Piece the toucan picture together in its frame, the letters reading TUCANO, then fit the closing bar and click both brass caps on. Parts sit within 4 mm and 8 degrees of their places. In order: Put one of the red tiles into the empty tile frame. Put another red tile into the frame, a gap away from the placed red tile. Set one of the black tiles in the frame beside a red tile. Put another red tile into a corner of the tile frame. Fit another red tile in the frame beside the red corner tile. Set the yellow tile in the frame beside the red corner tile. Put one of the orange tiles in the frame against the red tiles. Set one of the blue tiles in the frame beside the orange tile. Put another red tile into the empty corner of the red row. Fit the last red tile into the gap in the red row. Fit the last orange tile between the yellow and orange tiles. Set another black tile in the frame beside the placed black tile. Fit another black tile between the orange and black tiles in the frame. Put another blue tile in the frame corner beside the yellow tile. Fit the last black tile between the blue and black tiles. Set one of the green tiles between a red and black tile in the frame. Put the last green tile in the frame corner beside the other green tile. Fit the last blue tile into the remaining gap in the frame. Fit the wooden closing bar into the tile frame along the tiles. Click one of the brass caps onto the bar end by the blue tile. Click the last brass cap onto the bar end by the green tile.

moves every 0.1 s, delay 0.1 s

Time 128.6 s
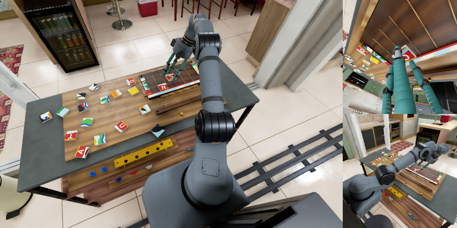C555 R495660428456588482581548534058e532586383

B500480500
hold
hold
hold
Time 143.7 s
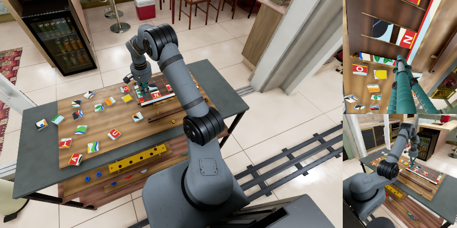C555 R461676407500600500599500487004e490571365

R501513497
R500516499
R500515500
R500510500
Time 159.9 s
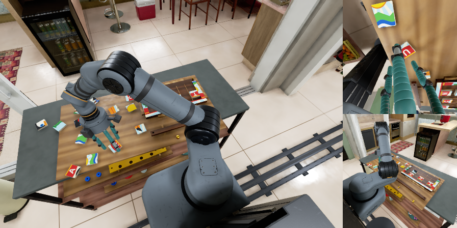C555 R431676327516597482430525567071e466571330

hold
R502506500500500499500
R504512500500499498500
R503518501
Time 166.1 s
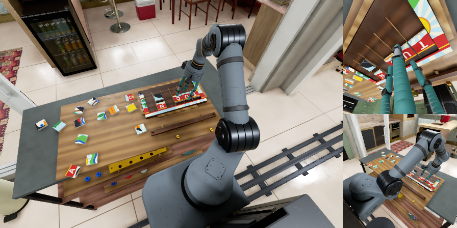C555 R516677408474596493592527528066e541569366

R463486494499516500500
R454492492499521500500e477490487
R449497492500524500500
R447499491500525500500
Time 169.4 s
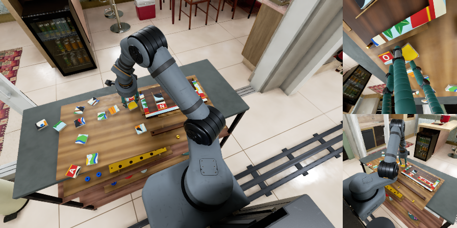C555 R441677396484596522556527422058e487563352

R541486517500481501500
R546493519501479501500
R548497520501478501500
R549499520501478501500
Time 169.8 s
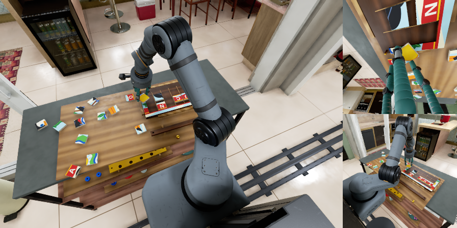C555 R460672404477596518576529442058e506561356

R548500519501477501500
R548500520501477501500
R549500520500478501500
R550500520500478502500
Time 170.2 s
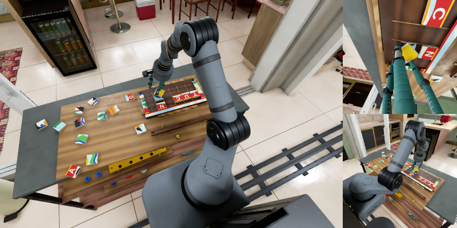C555 R481672412470595510590531470058e524566363

R550501520501477502500
R550501519501477501500
R549501519501478501500
R547502519500479501500
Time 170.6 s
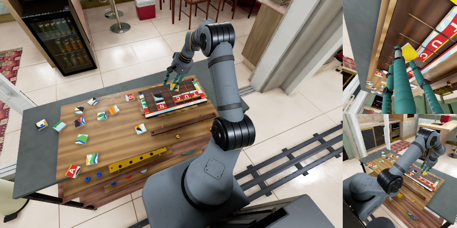C555 R503672421466594499594534502058e538574372

R542504516500481501500
R534504513500484500500
R523503509500489500500
R513502506500494500500
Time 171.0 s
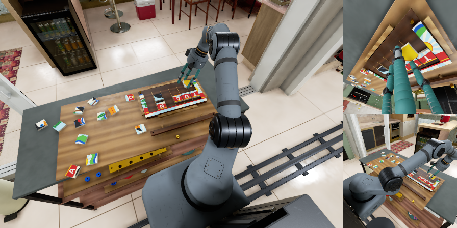C555 R521673428465593490589536527058e545586379

R505501503
hold
hold
hold
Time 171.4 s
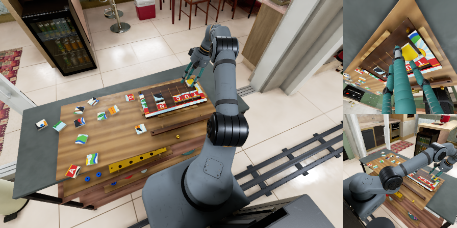C555 R523673429465593489588537530058e546588381

R499502500
R499506500
R499511500
R499513500500501499500
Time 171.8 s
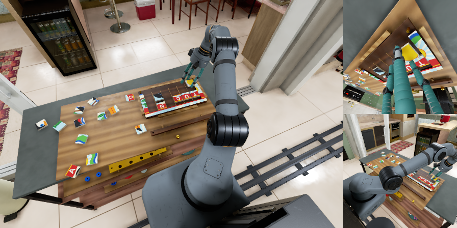C555 R523675429465593489588537530058e546589381

R500511500
R500507500500500500500
R502503501
R502502501500500499500
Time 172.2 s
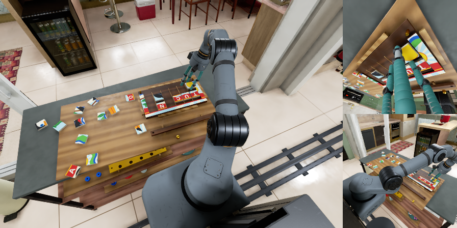C555 R522680429466593488589536529058e546591382

R501502499502500495500
R499503496503500492500
R500502491502500493500e495486489
R502501488501500496500
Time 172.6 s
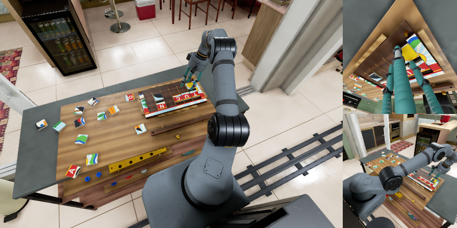C555 R523681428473596491591528530058e543586379

R504500489
R503500491500500500510
R501500496500500500508
hold
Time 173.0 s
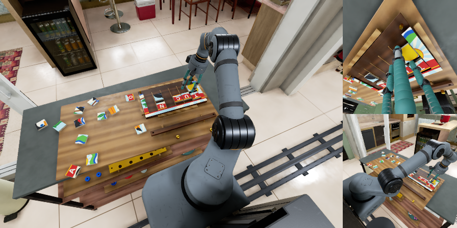C555 R524681424475597493592526530061e544583376

hold
hold
hold
R500495500
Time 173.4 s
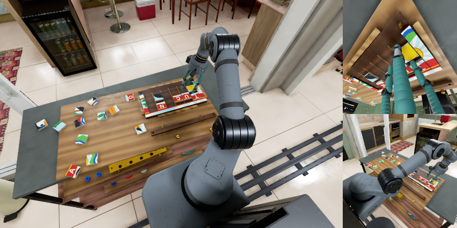C555 R524681424475597492592526530066e544583376

R499490501
R494486499500502500500
R487483496500504500505
R475483492500508500500
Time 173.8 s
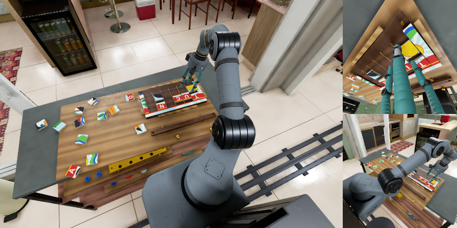C555 R521675423475597493593526527066e543579374

R463486488500512501500
R453492484500514501500
R447497482499517500500
R444499481499518500500
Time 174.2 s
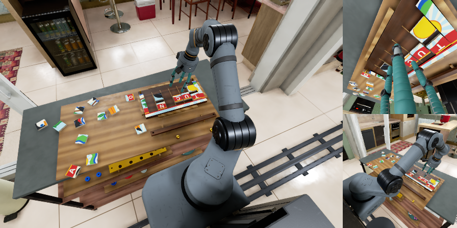C555 R502671417474597499596526506071e533570368

R443499480500518500500
R444499480500518501500e470491483
R444500481500519501500
R445500481500519501500
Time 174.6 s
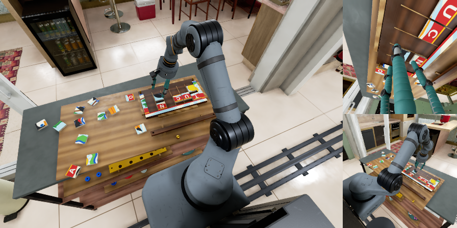C555 R477671408475597506594526479071e518566361

R443500480500518501500
R443499480500518500500
R444499481500519500500
R445500481500519501500
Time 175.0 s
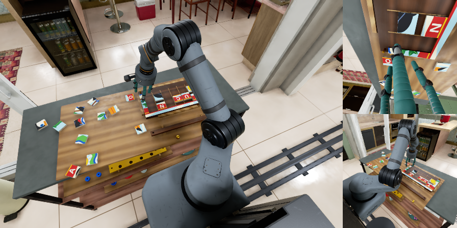C555 R452671399477597513585526454071e501564355

R445501481500519501500e458505487
R445503480500519500500e457510486
R448506480500518500500e456512487
R454509483500516500500
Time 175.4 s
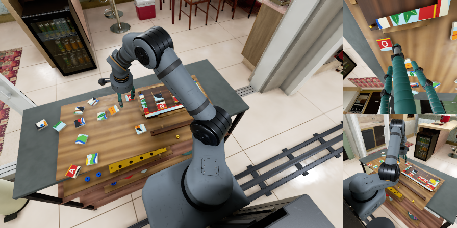C555 R428673390482597519569526432071e481567349

R461510487501513501500
R474507491501509501500
R486504494500506501500
hold
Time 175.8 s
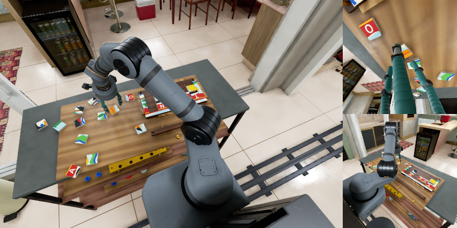C555 R416676386485597521558526423071e470571346

R499500500
hold
hold
R500507501
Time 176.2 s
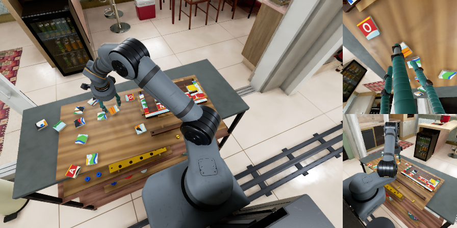C555 R415676386485596522557527423071e470572346

R500514501
R500520501499500500500
R500521501499500500485
R500514501
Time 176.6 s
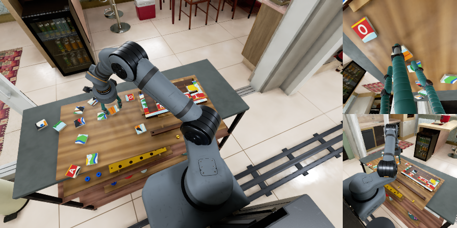C555 R416684386485597520557525422070e468576347

R500505500
hold
R500500500
hold
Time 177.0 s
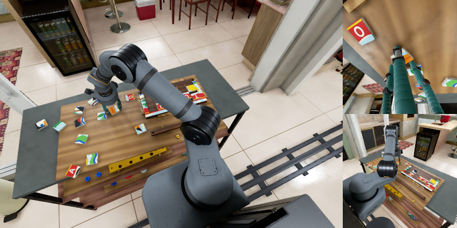C555 R415685386485597521557526422059e467577348

hold
R500497500500500500492
R501492500500499500500
R507484502500497500500
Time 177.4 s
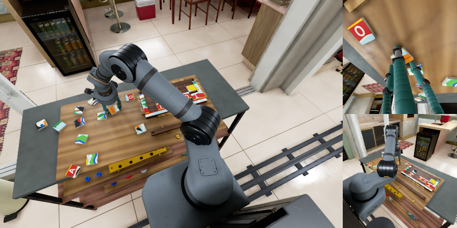C555 R416683386485597520558526423058e468576347

R515478506501494500500
R525476511501490501500
R534478515500486501500
R542485517500482501500
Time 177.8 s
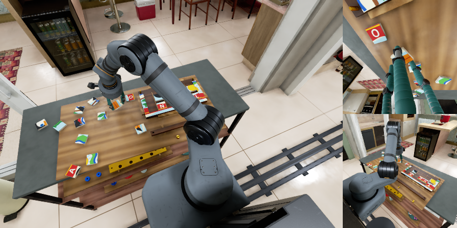C555 R426674391480596519568528433058e480568349

R546492519501480501500
R549496520501480501500
R549499520500479501500
R549500521500479501500
